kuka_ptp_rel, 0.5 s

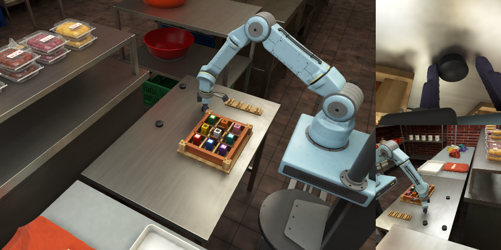R joints 9 59 9 94 -25 34 -29, 610 -29 16, -1 0 -100, 50 -86 -1, 46. Torso joints 503. Camera 142 1046 938, 35 -67 -66, -88 -48 3

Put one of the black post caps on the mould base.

PTP_REL {A1 0.08, A2 0.07, A3 0.11, A4 -0.09, A5 -0.20, A6 0.09, A7 -0.41}
GRIP(24.9)
